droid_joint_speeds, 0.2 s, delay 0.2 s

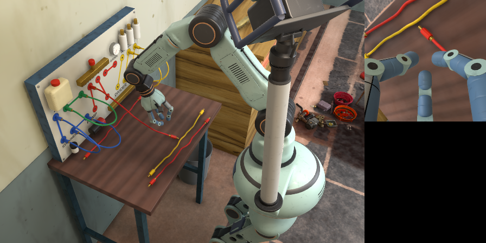R joints -7 29 102 -9 62 -12, 403 16 951, -32 -16 -93, 85 39 -36, 20, tips 0 -18 147, 16 9 147, -16 9 147. Torso joints 289. Base. Camera -132 911 1948, 32 -64 -70, -89 -45 1

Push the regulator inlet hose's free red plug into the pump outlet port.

[0.00, 0.07, 0.02, -0.03, -0.12, -0.02, 0.86, 0.000, 0.000, 0.000, 0.000, 0.000, 0.000, 0.000, 0.000, 0.000, 0.000, 0.000, 0.000, 0.00]
